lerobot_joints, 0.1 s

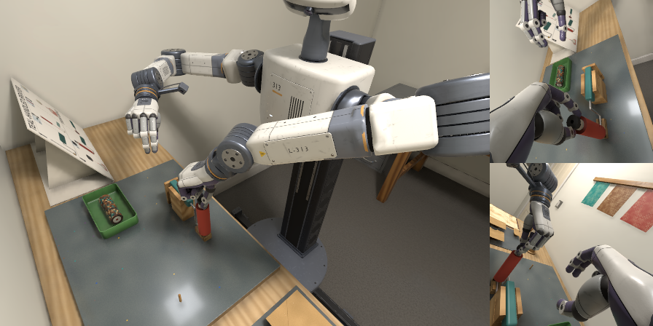R joints 70 69 -66 122 104 -28 -17, 501 -120 230, 29 50 -82, 41 71 57, 46, tips 15 16 125, 24 77 126, 7 77 126, -10 40 66, -22 39 59. L joints -50 143 49 117 116 -28 -3, 471 62 169, 0 0 -100, -42 91 0, 0, tips 3 -36 125, 26 -59 125, 6 -44 70, -10 -40 63, -21 -40 57. Torso joints 643. Base. Camera 705 472 647, -52 -59 -62, -77 64 4
{"right_j1.pos": 70.2, "right_j2.pos": 68.8, "right_j3.pos": -65.9, "right_j4.pos": 122.4, "right_j5.pos": 103.7, "right_j6.pos": -27.7, "right_j7.pos": -17.3, "right_grip.pos": 48, "right_thumb_x.pos": 14.8, "right_thumb_y.pos": 16.4, "right_thumb_z.pos": 124.6, "right_index_x.pos": 23.6, "right_index_y.pos": 77.0, "right_index_z.pos": 125.5, "right_middle_x.pos": 6.7, "right_middle_y.pos": 77.2, "right_middle_z.pos": 125.7, "right_ring_x.pos": -10.1, "right_ring_y.pos": 40.5, "right_ring_z.pos": 66.0, "right_little_x.pos": -21.6, "right_little_y.pos": 39.4, "right_little_z.pos": 59.3, "left_j1.pos": -50.2, "left_j2.pos": 143.2, "left_j3.pos": 48.8, "left_j4.pos": 117.1, "left_j5.pos": 115.8, "left_j6.pos": -27.7, "left_j7.pos": -3.4, "left_grip.pos": 0, "left_thumb_x.pos": 2.7, "left_thumb_y.pos": -35.9, "left_thumb_z.pos": 124.6, "left_index_x.pos": 26.4, "left_index_y.pos": -58.9, "left_index_z.pos": 125.2, "left_middle_x.pos": 6.4, "left_middle_y.pos": -44.0, "left_middle_z.pos": 70.5, "left_ring_x.pos": -10.0, "left_ring_y.pos": -40.4, "left_ring_z.pos": 63.4, "left_little_x.pos": -21.1, "left_little_y.pos": -39.9, "left_little_z.pos": 57.2, "t1.pos": 642.8, "forward.pos": 0.0, "left.pos": 0.0, "turn_left.pos": 0.0}

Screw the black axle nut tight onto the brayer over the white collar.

{"right_j1.pos": 70.2, "right_j2.pos": 68.8, "right_j3.pos": -65.9, "right_j4.pos": 122.4, "right_j5.pos": 103.7, "right_j6.pos": -27.7, "right_j7.pos": -17.4, "right_grip.pos": 48, "right_thumb_x.pos": 14.9, "right_thumb_y.pos": 16.3, "right_thumb_z.pos": 124.5, "right_index_x.pos": 23.6, "right_index_y.pos": 76.9, "right_index_z.pos": 125.6, "right_middle_x.pos": 6.7, "right_middle_y.pos": 77.2, "right_middle_z.pos": 125.7, "right_ring_x.pos": -10.1, "right_ring_y.pos": 40.5, "right_ring_z.pos": 65.5, "right_little_x.pos": -21.4, "right_little_y.pos": 39.3, "right_little_z.pos": 58.4, "left_j1.pos": -50.2, "left_j2.pos": 143.2, "left_j3.pos": 48.8, "left_j4.pos": 117.0, "left_j5.pos": 115.8, "left_j6.pos": -27.7, "left_j7.pos": -3.4, "left_grip.pos": 1, "left_thumb_x.pos": -1.3, "left_thumb_y.pos": -34.7, "left_thumb_z.pos": 124.6, "left_index_x.pos": 31.1, "left_index_y.pos": -60.2, "left_index_z.pos": 125.2, "left_middle_x.pos": 6.4, "left_middle_y.pos": -44.0, "left_middle_z.pos": 70.6, "left_ring_x.pos": -10.1, "left_ring_y.pos": -40.4, "left_ring_z.pos": 62.6, "left_little_x.pos": -21.1, "left_little_y.pos": -40.0, "left_little_z.pos": 56.7, "t1.pos": 642.8, "forward.pos": 0.0, "left.pos": -0.1, "turn_left.pos": 0.0}
